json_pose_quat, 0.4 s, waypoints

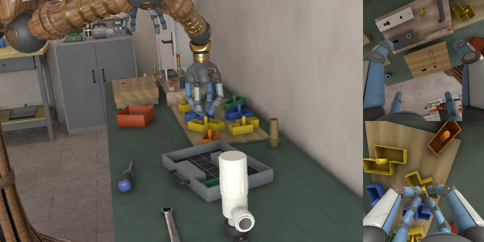R 614 -420 82, 0 0 -100, -51 86 0, 24, tips 0 -21 179, 22 0 178, 0 22 179, -22 0 179. L 746 170 325, 0 0 -100, 0 -100 0, 195, tips 0 110 179, 110 0 179, 0 -110 179, -110 0 179. Base. Camera -315 -1627 551, 53 78 -31, 81 -58 -8
{"right": {"position": [0.614, -0.420, 0.082], "rotation": [0.001, 0.267, -0.964, -0.001], "gripper": 0.024, "thumb": [0.000, -0.021, 0.179], "index": [0.022, 0.000, 0.178], "middle": [0.000, 0.022, 0.179], "ring": [-0.022, 0.000, 0.179]}, "left": {"position": [0.746, 0.170, 0.325], "rotation": [0.001, -1.000, 0.000, 0.001], "gripper": 0.195, "thumb": [0.000, 0.110, 0.179], "index": [0.110, 0.000, 0.179], "middle": [0.000, -0.110, 0.179], "ring": [-0.110, 0.000, 0.179]}, "base": [0.000, 0.000, 0.000]}

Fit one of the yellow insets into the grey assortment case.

{"right": {"position": [0.614, -0.420, 0.058], "rotation": [-0.002, 0.267, -0.964, -0.001], "gripper": 0.008, "thumb": [0.000, -0.012, 0.179], "index": [0.016, 0.000, 0.179], "middle": [0.000, 0.014, 0.179], "ring": [-0.013, 0.000, 0.179]}, "left": {"position": [0.747, 0.171, 0.325]}}
